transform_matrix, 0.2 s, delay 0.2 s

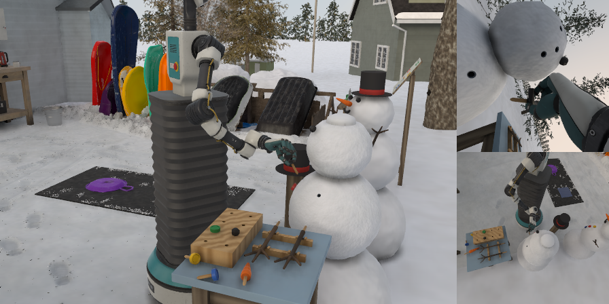R 178 -578 902, -15 -82 -55, 65 -51 57, 3, tips 17 36 124, 16 63 125, 7 45 64, -10 43 56, -22 42 52. Base. Camera -891 -1947 1451, 47 84 -28, 87 -49 0
matrix: 0.748 0.645 -0.155 0.178 0.267 -0.506 -0.820 -0.578 -0.608 0.572 -0.550 0.902; gripper: 0.003; thumb: 0.017 0.036 0.124; index: 0.016 0.063 0.125; middle: 0.007 0.045 0.064; ring: -0.010 0.043 0.056; little: -0.022 0.042 0.052
base: 0.000 0.000 0.000

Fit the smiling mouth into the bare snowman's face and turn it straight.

matrix: 0.858 0.504 -0.101 0.184 0.147 -0.430 -0.891 -0.534 -0.492 0.749 -0.443 0.924; gripper: 0.000; thumb: 0.018 0.042 0.123; index: 0.017 0.056 0.123; ring: -0.010 0.044 0.056; little: -0.022 0.041 0.052
base: 0.000 0.000 0.001
